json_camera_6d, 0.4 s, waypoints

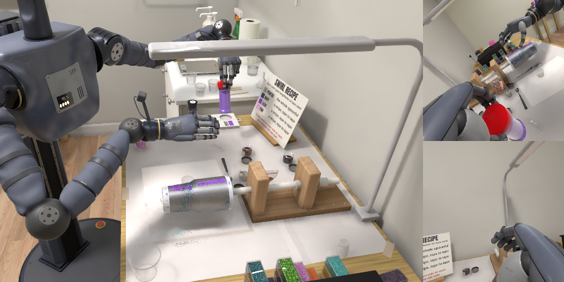R -23 -43 1083, 60 12 79, 79 -21 -57, 72, tips 15 3 124, 22 90 125, 4 90 125, -13 90 122, -27 90 109. L 50 -221 1353, -3 94 33, -25 -33 91, 45, tips 15 -16 124, 24 -77 125, 6 -76 125, -10 -43 56, -22 -41 51. Base. Camera 811, 3 -83 -56
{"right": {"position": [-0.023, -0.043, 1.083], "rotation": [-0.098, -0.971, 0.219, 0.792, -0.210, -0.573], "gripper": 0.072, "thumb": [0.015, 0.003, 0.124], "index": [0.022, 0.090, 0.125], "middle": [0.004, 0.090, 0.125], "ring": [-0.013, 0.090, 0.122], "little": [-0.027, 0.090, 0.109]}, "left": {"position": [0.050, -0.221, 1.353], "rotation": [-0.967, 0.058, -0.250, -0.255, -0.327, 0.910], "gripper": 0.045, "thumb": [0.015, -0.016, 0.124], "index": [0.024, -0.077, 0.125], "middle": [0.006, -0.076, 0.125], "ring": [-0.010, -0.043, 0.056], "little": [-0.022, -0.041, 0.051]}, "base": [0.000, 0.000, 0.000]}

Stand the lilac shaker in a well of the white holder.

{"right": {"position": [-0.023, -0.043, 1.082], "rotation": [-0.098, -0.971, 0.220, 0.792, -0.210, -0.574], "gripper": 0.072, "thumb": [0.015, 0.003, 0.124], "index": [0.022, 0.090, 0.125], "middle": [0.004, 0.091, 0.125], "ring": [-0.013, 0.091, 0.122], "little": [-0.027, 0.092, 0.108]}, "left": {"position": [0.061, -0.216, 1.450], "rotation": [-0.946, 0.089, -0.313, -0.318, -0.452, 0.834], "gripper": 0.030, "thumb": [0.018, -0.052, 0.113], "index": [0.022, -0.058, 0.121], "middle": [0.006, -0.059, 0.120], "ring": [-0.010, -0.043, 0.055], "little": [-0.021, -0.041, 0.052]}, "base": [0.000, 0.000, 0.000]}
